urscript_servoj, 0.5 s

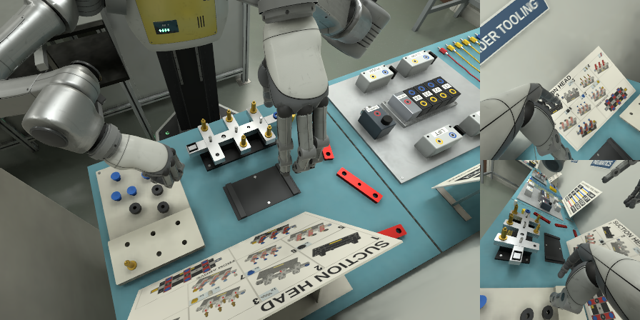R joints 65 57 -47 116 90 -67 0, 605 -114 118, 0 1 -100, 34 94 1, 18, tips 15 27 134, 16 75 135, 7 47 80, -11 44 71. L joints 85 36 -37 98 57 -112 61, 694 91 326, 0 0 -100, -100 0 0, 104, tips 9 10 133, 25 -112 135, 7 -113 135, -11 -113 131. Torso joints 629. Base. Camera 911 -21 642, -50 13 -86, 25 97 0
servoj([1.1315, 1.0034, -0.8268, 2.0331, 1.5681, -1.1757, -0.0081]) # right
rq_move(210) # right
set_thumb([0.015, 0.027, 0.134]) # right
set_index([0.016, 0.075, 0.135]) # right
set_middle([0.007, 0.047, 0.080]) # right
set_ring([-0.011, 0.044, 0.071]) # right
servoj([1.4801, 0.6364, -0.6511, 1.7172, 0.9935, -1.9489, 1.0725]) # left
rq_move(0) # left
set_thumb([0.009, 0.010, 0.133]) # left
set_index([0.025, -0.112, 0.135]) # left
set_middle([0.007, -0.113, 0.135]) # left
set_ring([-0.011, -0.113, 0.131]) # left
set_torso([0.629])
set_base([0.000, 0.000, 0.0000])

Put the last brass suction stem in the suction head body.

servoj([1.1672, 0.9506, -0.8057, 1.6186, 1.6908, -1.2519, -0.3868]) # right
set_middle([0.007, 0.047, 0.079]) # right
set_base([0.000, 0.000, -0.0001])
